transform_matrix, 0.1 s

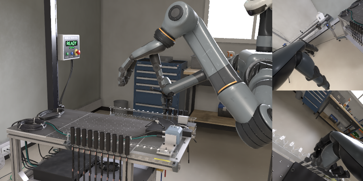R 497 -586 56, 0 -1 -100, -13 -99 1, 22, tips 16 26 123, 25 64 125, 6 63 124, -14 42 56. L 462 393 414, 0 0 -100, -100 0 0, 96, tips 17 13 122, 29 -106 123, 6 -107 125, -18 -107 121. Base. Camera 299 1212 570, 21 -95 -21, -97 -22 3
right matrix: 0.992 -0.129 0.000 0.497 -0.129 -0.992 -0.006 -0.586 0.000 0.006 -1.000 0.056; gripper: 0.022; thumb: 0.016 0.026 0.123; index: 0.025 0.064 0.125; middle: 0.006 0.063 0.124; ring: -0.014 0.042 0.056
left matrix: 0.000 -1.000 0.000 0.462 -1.000 0.000 0.000 0.393 0.000 0.000 -1.000 0.414; gripper: 0.096; thumb: 0.017 0.013 0.122; index: 0.029 -0.106 0.123; middle: 0.006 -0.107 0.125; ring: -0.018 -0.107 0.121
base: 0.000 0.000 0.000

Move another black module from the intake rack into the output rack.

right matrix: 0.992 -0.125 0.000 0.498 -0.125 -0.992 -0.006 -0.586 0.001 0.006 -1.000 0.071; gripper: 0.025; thumb: 0.016 0.024 0.123; index: 0.025 0.066 0.125; middle: 0.006 0.066 0.124; ring: -0.013 0.042 0.057
